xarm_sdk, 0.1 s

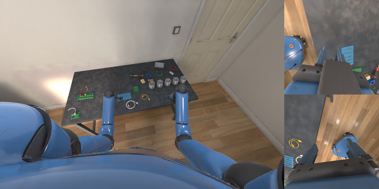R 534 -180 191, 5 0 -100, -62 -78 -3, 94. L 495 372 131, 17 27 -95, 98 5 19, 31. Base. Camera 101 12 918, 56 9 -82, 16 -99 0
right.set_servo_cartesian([534.3, -179.6, 190.5, -178.1, -2.0, -38.5])
right.set_gripper_position(850)
left.set_servo_cartesian([495.4, 371.5, 131.3, 168.4, -14.9, 95.8])
left.set_gripper_position(280)
base.move(0.0, 0.0, 0.0)

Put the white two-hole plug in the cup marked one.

left.set_servo_cartesian([508.6, 331.3, 117.8, 169.0, -17.8, 81.6])
left.set_gripper_position(244)
